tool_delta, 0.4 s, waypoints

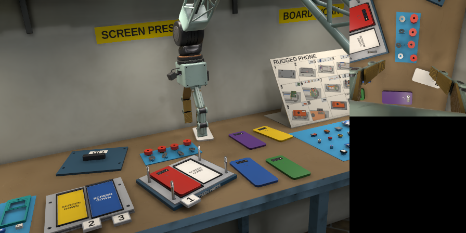R 39 398 1059, 0 100 -2, -24 2 97, 157. Base. Camera 1277, -3 31 95, 100 9 0

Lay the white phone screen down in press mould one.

R438606530497500519500 B500500500
